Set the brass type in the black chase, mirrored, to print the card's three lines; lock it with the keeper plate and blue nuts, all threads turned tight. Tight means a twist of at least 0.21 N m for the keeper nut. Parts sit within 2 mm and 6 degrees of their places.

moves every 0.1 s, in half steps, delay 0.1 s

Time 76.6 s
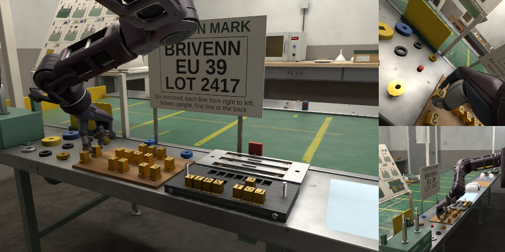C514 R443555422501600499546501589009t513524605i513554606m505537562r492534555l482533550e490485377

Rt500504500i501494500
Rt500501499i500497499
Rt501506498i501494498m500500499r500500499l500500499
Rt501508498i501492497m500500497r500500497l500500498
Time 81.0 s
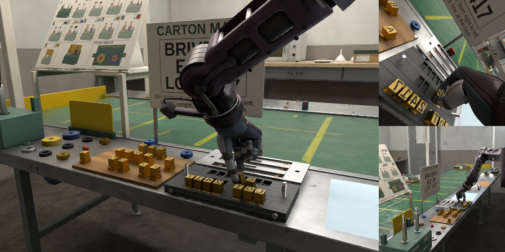C514 R520554374511598485551507585005t512525605i513550605m505537556r492535549l482534545e543469324

R502506492522500515500e508540424
Re503532454
hold
hold
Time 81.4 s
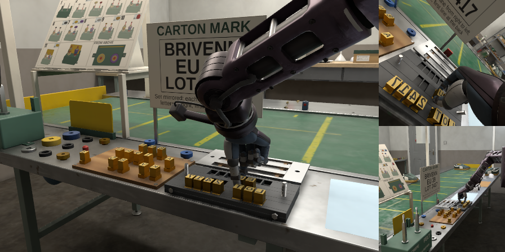C514 R520555373503600497551501586005t513526605i513550605m505537555r491536549l482534545e545476309

hold
Rt500504499i500497499
R500498500t500501500i500500501e498506496
R500496502t500498500i500502500e500510488
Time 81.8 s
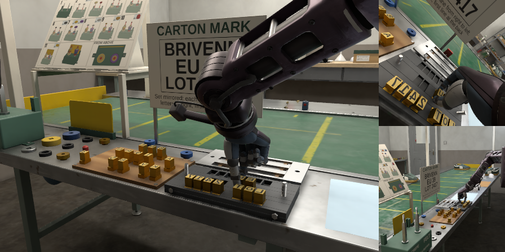C514 R520555373503600497551501586006t513526605i513551606m505537555r491536549l482534545e545476309

R498494500t500495500i500504500e500506490
R496486500t500491500i500509499m500500502r500500501l500500501e500500490
R498476500t500493500m500499504r500500503e500498484
R498470500t500497500m500500504r500499505e501500480
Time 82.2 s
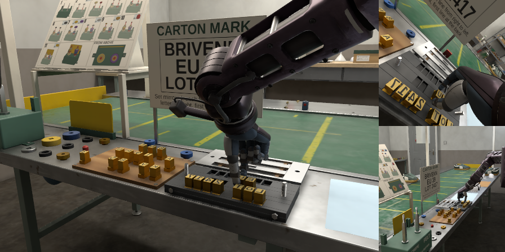C514 R520553373503600497551501586015t513520605i513557606m505537556r491535549l482534545e545477308

R494468502i500502500m500500505l501498503
R476476511m500500504r500499503
R451488523500498500500r500499502
R425496536500494500500l500500502e492506580
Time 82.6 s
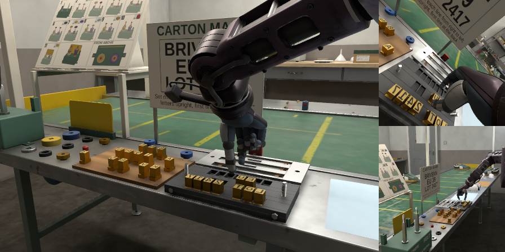C514 R516547375503600497551501586018t513518605i513561605m505536562r491534554l482532548e545477310

R409498544500494500500e485506602
R403500545500494500500e473508613
R399500545500494502500e461494623
R401500545500494502500e449476627
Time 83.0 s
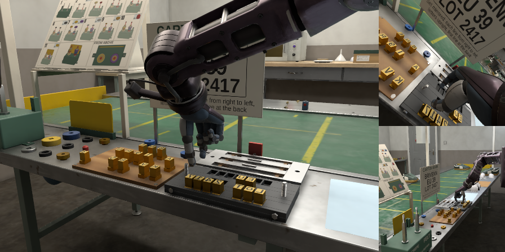C514 R497547384502600497547501588018t513518605i513561605m505536562r491534555l482532550e539477333

R401500545500494500500e435464628
R401498543502494500500e419458624
R401498545502494500500e403452616
R401498545500494500500e401464597
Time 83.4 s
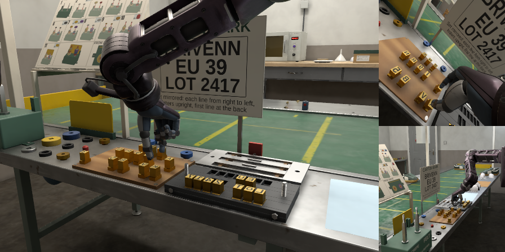C514 R477547394502600498543501590018t513518605i513561605m505536562r491534555l482533550e523469358

R401498545500494500500e406486578
R401498543500492502500e408484564
R401500543500492502500e411496554
R401500545502494500500e425530542
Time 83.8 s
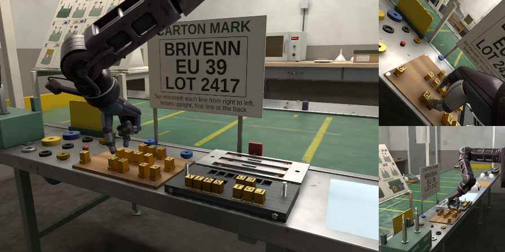C514 R457547403502600498539501592018t513518605i513561605m505536562r491534555l482533550e503466372

R405500544502494500500e439556528
R421510534e447554521
R441516524500496502500e462540513
R468512513
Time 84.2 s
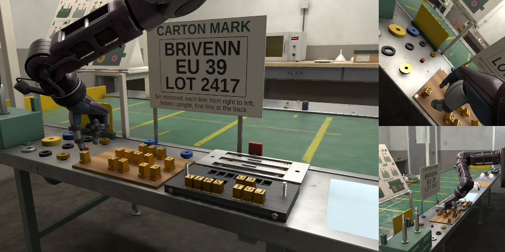C514 R441549410502600498536501593018t513518605i513561605m505536562r491534555l482533550e492476377

hold
R500500500
hold
hold
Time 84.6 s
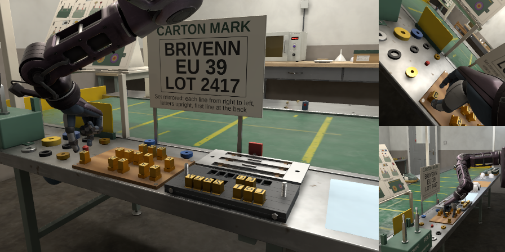C514 R439550411501600498535501594018t513518605i513561605m505536562r491534555l482533550e491477377

hold
R498520498t500506500i500495500
R498536498e500536496
R498530498t500506500i500495500
Rt500505500i500495500
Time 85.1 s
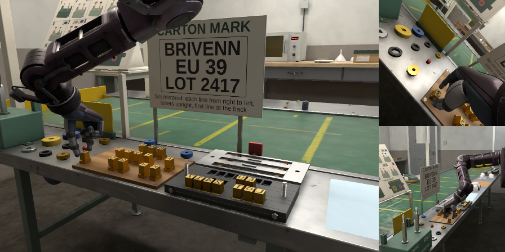C514 R439554411501600498535501594011t513523605i513557605m505536562r491534555l482533550e491482377

Rt500505500i500495500
Rt500505500i500495500
Rt499505500i500496500
Rt500504499i501496499
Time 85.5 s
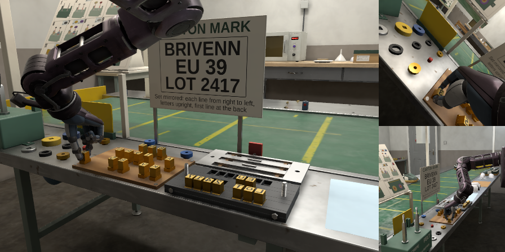C514 R439555411501600498535501594005t513527605i513553606m505536562r491534555l482533550e491482377

Rt500507497i501492497m500500498r500500498l500501498
Rt501507497m500500497l501500498
Rt501509497i501490497r500500497
R498496500t501510498i501491498m500500497l501501498
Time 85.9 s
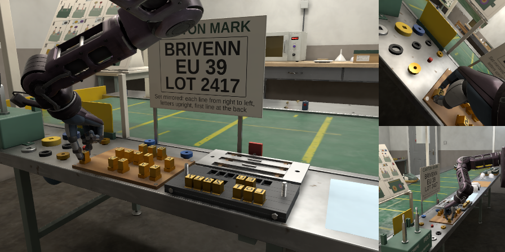C514 R439555411501600498535501594004t513527604i513552605m506536560r491534553l482533548e491482377

R498486500m500500497r500500498l500500498
R500472500e498472504
R500460498m500500498r500500498l500500498e502454504
R502452496e504452502
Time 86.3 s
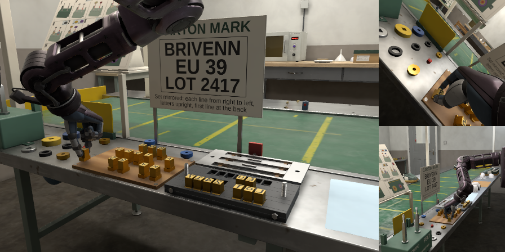C514 R439551411501600498535501594004t513528605i513552606m506537557r491534551l482533546e491477377

R520462489498502498500e518456496
R547476479496504496500
R573490468492506494500m500501499r500501499l500501500e549456481
R591494458492506494500e545436477
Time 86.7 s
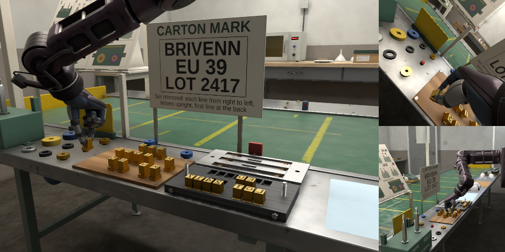C514 R446545408503600497537502593004t513528605i513552606m506537556r492534550l482533545e497469375

R597498455490506494500e543434473
R597500455490506494500e553454465
R597500457490506492500
R597500457490506492500
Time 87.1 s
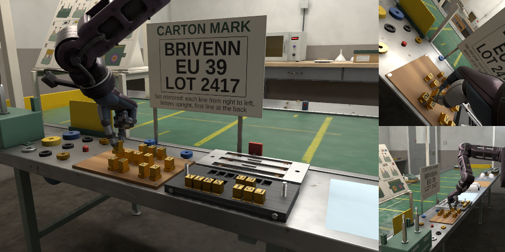C514 R466545399507599490541506591004t513528605i513552606m506538555r492534549l482534545e508458369

R597498457490506492500
R595498456490506492500
R595500456490506492500
R595500456490506492500
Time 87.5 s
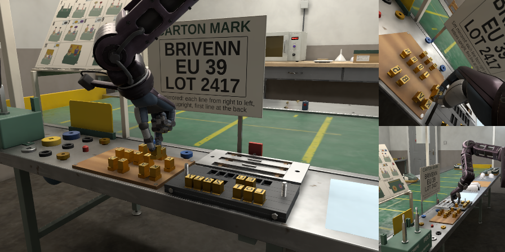C514 R486544390512598484545510589004t513528605i513552606m506538555r492534549l482534545e522455357

R595500456492506492500
R591500456492506492500e550494431
R575508464492506492500e546508439
R555514475494504494500
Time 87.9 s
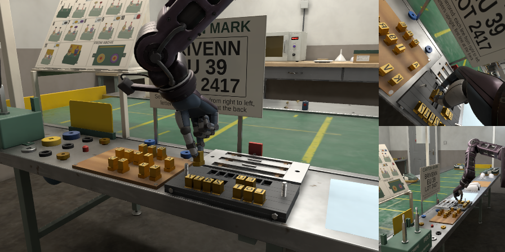C514 R506545381516596477549512586004t513528605i513552606m506538555r492534549l482534545e532454344

R530512487
hold
hold
hold
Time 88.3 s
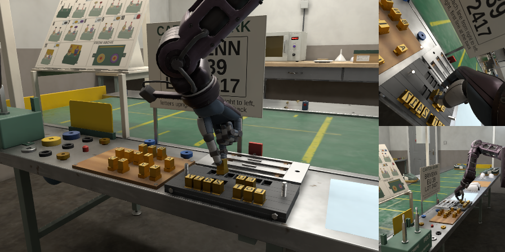C514 R512547378517595475551513585004t513528605i513552606m506538555r492534549l482534545e534455341

hold
R494510502496500490500
R490520504492500482500
R492522504492500484500
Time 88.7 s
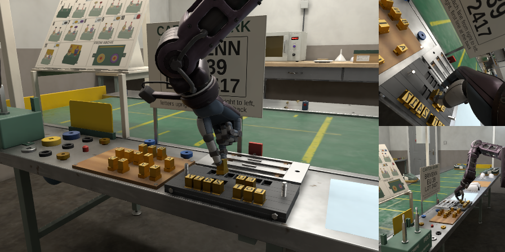C514 R512548378521594474551512585004t513528605i513552606m506538555r492534549l482534545e532457346

R496518502
R498510502
R498504504504500502500
R500502498514500510500
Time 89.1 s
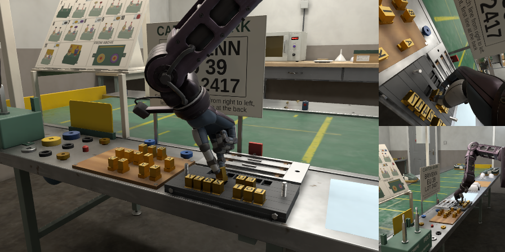C514 R511551379526592472552511585004t513528605i513552606m506538555r492534549l482534545e530460348

R502504490526500519500e544524435
R506508486531500523500e559550401
R506508486531500521500e555558393
R504504490522500513500e532540427
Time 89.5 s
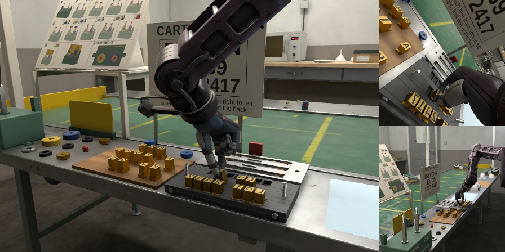C514 R512553378513598488551503586004t513528605i513552606m506538555r492534549l482534545e540468332

R500500496
hold
hold
hold
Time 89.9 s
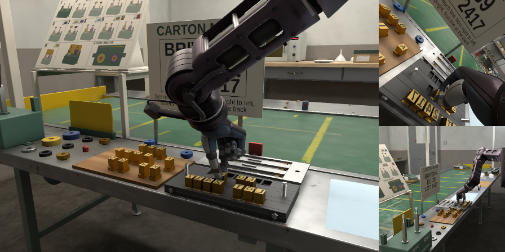C514 R512553377510599495551500586004t513528605i513552606m506538555r492534549l482534545e541470328

Rt501505499i501495499
R498498500t499500500i500499500e504512488
R498496502t500498500i500502500e504514486
R498494500t500496500i500504500e504510486
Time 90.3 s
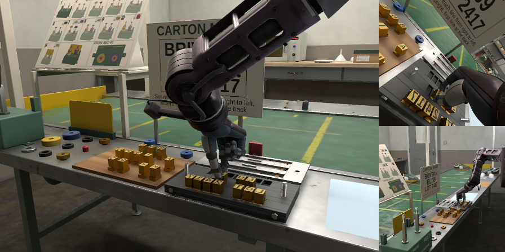C514 R512553377510599495551500586005t513527605i513552606m506538555r492534549l482534545e542470327

R498486500t500490499i499510499m500500502r500500502l500500501e504500486
R498478500t500491499i499508499m500501503l500499503e506498482
R498470500t500495499i500504499m500499505e502488482
R494470502r500500502l500500502
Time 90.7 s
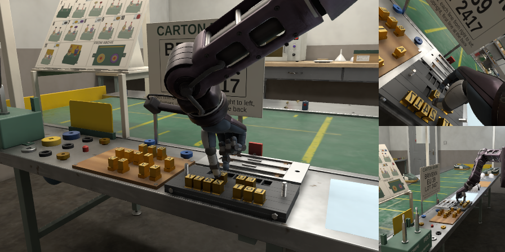C514 R512551377510599495551500586017t512519605i512560605m506538557r492534551l482534546e542471324

R478480513500500502500m500499504l500500501
R459494529r500500502l500500501
R439502544502500504500l500500501
R427506554502500504500r500500502l501500501
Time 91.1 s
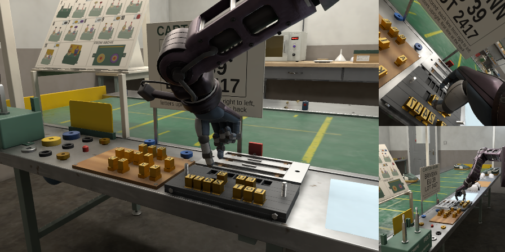C514 R507547381509599495551500586018t512518604i513561605m506537562r492534553l481533548e540470332

R418504558502500504500l501500501e453502599
R416500558502498504500e437480604
R416498560504498504500r500500501l500500501e429470600
R418498558504500504500e428470588
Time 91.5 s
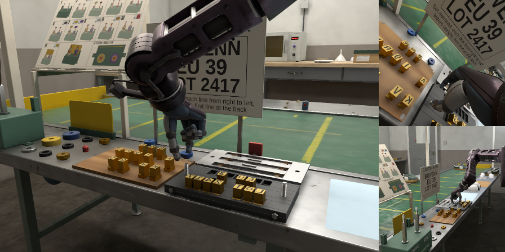C514 R491548393505600496550500586018t512518604i513561605m506537562r492534554l482533549e528468353

R421498556502500506500r500499501l500499501e422472578
R421500556502500506500e426484566
R435508546e441506548
R451516533502500502500e461520531
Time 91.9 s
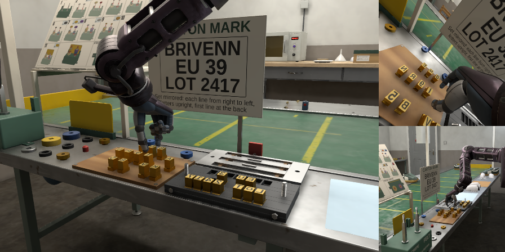C514 R475548405502600498550501586018t512518604i513561605m506537562r492534556l482533550e513466366

R474512517e482512516
hold
R498500500
hold
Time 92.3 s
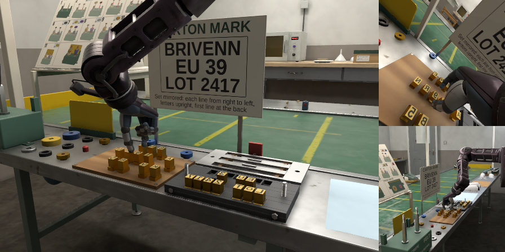C514 R470550408501600498550501586018t512518604i513561605m506537562r492533556l482532550e510467368

hold
R498518500t500504500i500496500
R498534498
R498530498t500504500
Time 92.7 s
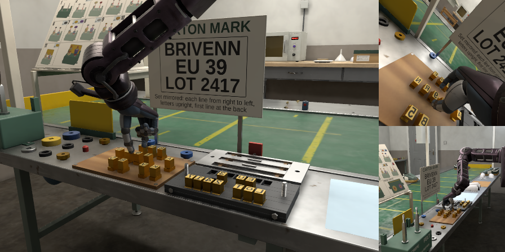C514 R470552408501600498550501586016t512520604i513559605m506537562r492533556l482532550e510470369

Rt500503500i500496500
Rt500503500i500496500
Rt500503500i500496500
Rt500503500i500496500
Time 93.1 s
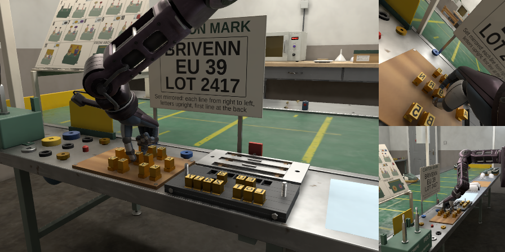C514 R470555408501600498550501586009t513524604i513554605m506537562r492533556l482532550e510472369

Rt500503500i500496500
Rt500503500i500496500
Rt500500501i500499500
Rt501504499i501496499r500500499l500500499
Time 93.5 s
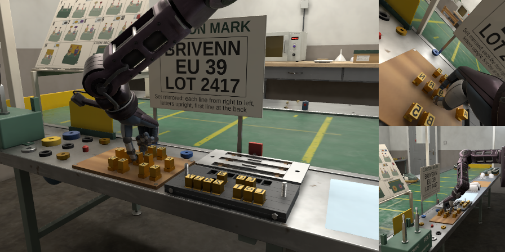C514 R470555408501600498550501586006t513525605i513552606m506537562r492533556l482532550e510471369

Rt501507498i501494498m500500497r500500497l501500498
Rt501509498i501492498
R498498500l501500498
R498486500t500507498m500500497r500500498l501500498
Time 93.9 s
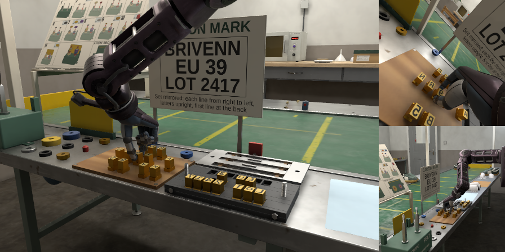C514 R470555408501600498550501586005t513526605i513551605m506537560r492533553l482532548e510471369

R498472500r500500498
R498458500m500500497r500500498l500500498
R502452496
R520460485496500498500
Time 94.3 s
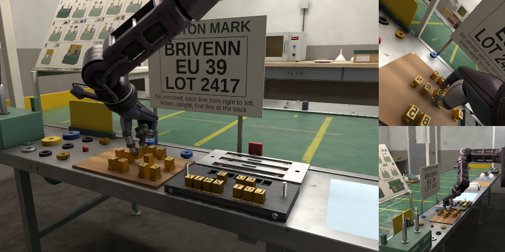C514 R470549408501600498550501586005t513526604i513551606m506537557r492533551l483533546e511466368

R541476469492500494500m500500499r500501499l500501499
R563490452488500492500
R580496442484500490500
R588498436482500488500
